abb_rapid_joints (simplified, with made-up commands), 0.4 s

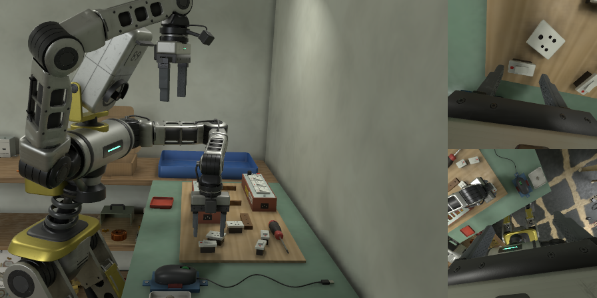R joints 162 20 -119 77 -27 110 -130, 323 -110 1291, 0 0 -100, 0 -100 0, 110. L joints 91 30 -98 111 -92 83 10, 378 73 871, 0 0 -100, 95 31 0, 67. Torso joints 363. Base. Camera 660 -1086 1390, -20 95 -22, 97 22 5
T_ROB_R: MoveAbsJ [162.0,20.1,-118.6,76.8,-27.1,109.9,-129.6], v10, fine, tool0;
T_ROB_R: g_MoveTo 110.0;
T_ROB_L: MoveAbsJ [90.8,29.7,-98.1,111.4,-92.0,82.6,9.6], v10, fine, tool0;
T_ROB_L: g_MoveTo 66.7;
Set_torso [363.3];
Set_base [0.0,0.0,0.0];

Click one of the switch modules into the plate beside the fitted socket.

T_ROB_L: MoveAbsJ [88.6,29.4,-99.6,110.9,-94.8,80.8,12.3], v60, fine, tool0;
